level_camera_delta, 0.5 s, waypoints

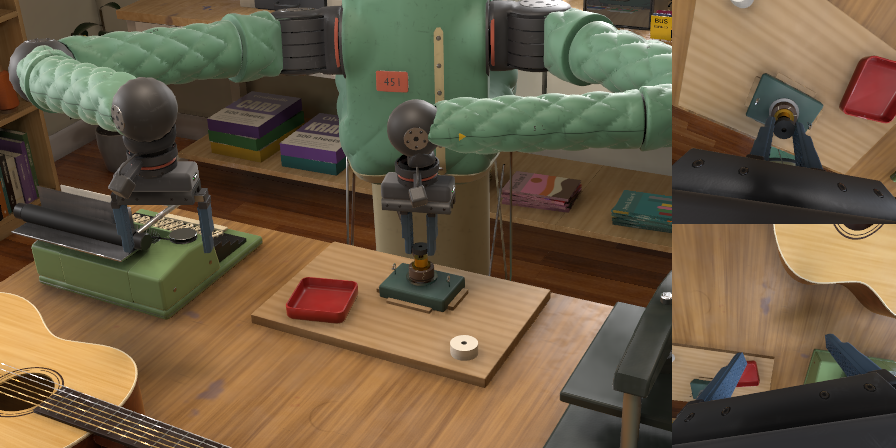R -299 717 1327, 0 100 0, -99 0 15, 110. L 75 840 1488, 0 100 0, -96 0 28, 26. Camera 949, -4 47 88, 100 7 0

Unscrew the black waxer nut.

R500500500500500500500 L500499500499373500474
